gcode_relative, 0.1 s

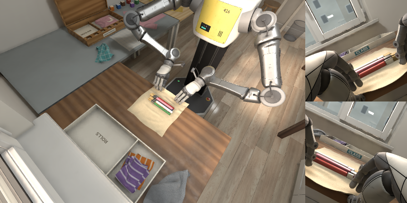R 541 -51 15, 44 22 -87, 89 -1 45, 13, tips 16 37 133, 25 66 135, 7 66 135, -11 66 131. L 540 80 15, 44 -23 -87, -89 0 -45, 15, tips 16 -35 134, 25 -66 135, 6 -66 135, -12 -67 132. Base. Camera 1082 261 774, -46 -31 -83, -63 77 6

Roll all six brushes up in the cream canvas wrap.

T1 G91 G1 X0.0 Y0.0 Z0.0 A0.0 B0.0 C0.0 S17.1
T1 M100 (ring) 0.0 -1.4 0.0
T2 G91 G1 X0.0 Y0.0 Z0.0 A0.1 B0.3 C0.0 S16.1
T2 M100 (index) 0.1 2.1 0.2
T2 M100 (middle) 0.0 1.4 0.0
T2 M100 (ring) 0.0 1.2 0.1
